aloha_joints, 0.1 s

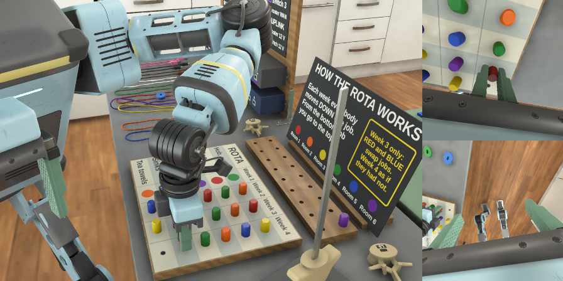R joints 151 27 -95 94 -64 97 -113, 492 -109 1043, 0 0 -100, 0 -100 0, 110. L joints -44 139 61 122 89 -68 139, 428 177 785, 0 0 -100, 87 -49 0, 16. Torso joints 326. Base. Camera 831 -164 1307, -60 62 -51, 72 69 -1
[-0.763, 2.431, 1.070, 2.122, 1.554, -1.189, 2.425, 0.15, 2.630, 0.479, -1.649, 1.647, -1.123, 1.686, -1.964, 1.00, 0.326, 0.000, 0.000, 0.000]

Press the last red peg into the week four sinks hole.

[-0.794, 2.436, 1.057, 2.111, 1.521, -1.168, 2.430, 0.00, 2.629, 0.478, -1.650, 1.644, -1.124, 1.686, -1.966, 1.00, 0.326, 0.000, 0.000, 0.000]
